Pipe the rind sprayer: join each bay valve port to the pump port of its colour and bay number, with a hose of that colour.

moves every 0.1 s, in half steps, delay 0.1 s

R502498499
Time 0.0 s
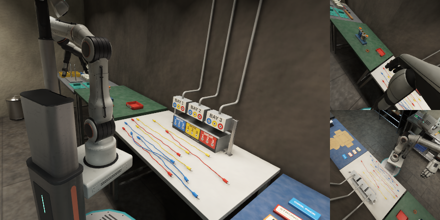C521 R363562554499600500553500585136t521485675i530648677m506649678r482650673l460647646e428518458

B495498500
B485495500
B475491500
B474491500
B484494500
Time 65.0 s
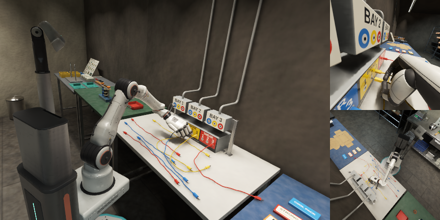C521 R553661557553584513557476422000t525554654i527575657m509562599r486558588l470556580e453567494

hold
hold
R503498503
R508498507
R514496510
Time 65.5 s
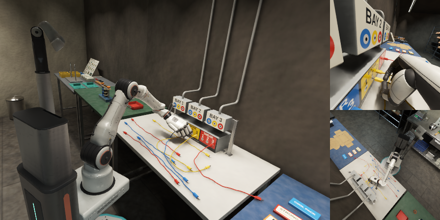C521 R554661558553584513557476421000t524554654i527575657m509562599r486558588l470556580e454567495

R519496514
R522498517
R522498519
R520496518
Rm500500501r500500501
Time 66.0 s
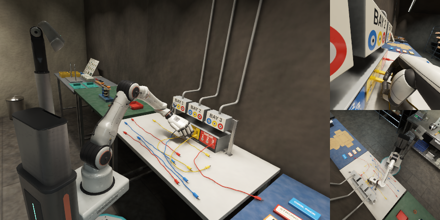C521 R557661560553584512556476421000t523554654i527575656m509562599r486558588l470556580e455569497

hold
Rt502506498i501495498
Rm499500500r499500500
R508496509t501503499i500498499m499500501r499500501l500500501
R505496506t501498500i499505500m500500503r500500503l500500502
R501496502t501494500i499509500m500500503r500500503l500499504
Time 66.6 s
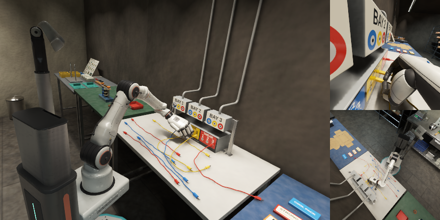C521 R557661560553584513557476421000t523554654i526577656m509562601r486558590l470556581e455569496

R498492499t501494501i499509501m500500503r500500503
R487478496499492502500t502494501i499508502m500500503r500500502
R470462495499484504500t500498501i499502501
R449452504501478504500
R432454520500472506500t500501500i500499500
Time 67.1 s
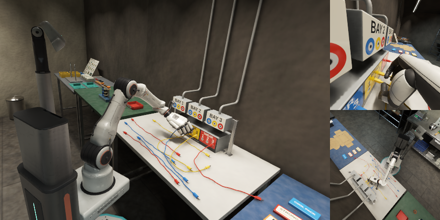C521 R550654561550585518566477428005t524547655i525586657m509562605r486558593l469555584e450563489

R420464533500470506500
R413474541500470506500
R412486545500470508500
R411492549502470509500
R413498550502470507500
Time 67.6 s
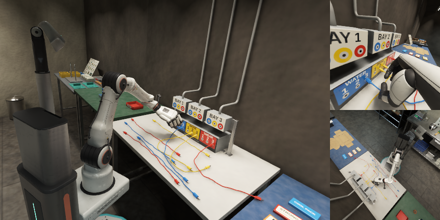C521 R526648573538587531584481449004t525548655i525586657m509562605r486558593l469555584e439556480

R413504550502468507500
R413506550502468509500
R413508548500468508500
R413510548500468508500
R415512548502468509500
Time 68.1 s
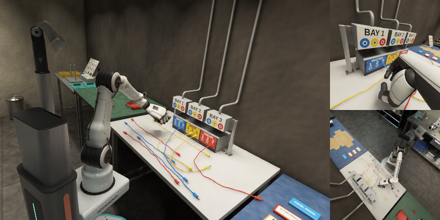C521 R502650588523589540596486476004t525548655i525586657m509562605r486558593l469555584e433554476

R415512548502468509500
R413512548502468509500
R413512550502468509500
R413512550502468507500
R415512550502470507500
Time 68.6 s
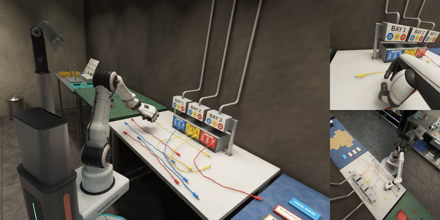C521 R477654602505589544600492505004t525548655i525586657m509562605r486558593l469555584e430554477

R415514550502470509500
R417516551502468509500
R421518550502470507500
R430522546502472507500
R443528540500472506500
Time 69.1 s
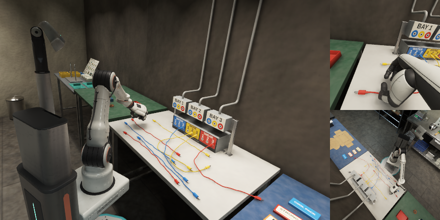C521 R454659616488589544595497532004t525548655i525586657m509562605r486558593l469555584e428556483

R463528527502478507500
R481524515502484507500
R494514505501490504500
hold
hold
